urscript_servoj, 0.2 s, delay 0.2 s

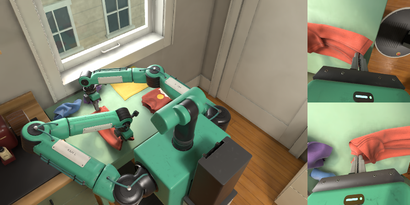R joints 92 0 -95 52 104 -94 -38, 677 47 831, -21 0 -98, -98 1 21, 1. L joints 106 25 -107 131 -94 76 14, 403 55 832, 14 0 -99, -99 2 -14, 4. Torso joints 489. Base. Camera -249 412 1912, 51 -44 -74, -65 -76 1
servoj([1.5980, 0.0027, -1.6642, 0.9057, 1.8141, -1.6400, -0.6631]) # right
rq_move(252) # right
servoj([1.8456, 0.4413, -1.8621, 2.2850, -1.6409, 1.3221, 0.2417]) # left
rq_move(245) # left
set_torso([0.489])
set_base([0.000, 0.000, 0.0000])

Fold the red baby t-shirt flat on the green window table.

servoj([1.6505, 0.0611, -1.6203, 0.9866, 1.8356, -1.6899, -0.5745]) # right
rq_move(255) # right
servoj([1.9054, 0.4539, -1.7925, 2.2769, -1.5573, 1.3582, 0.1631]) # left
rq_move(255) # left
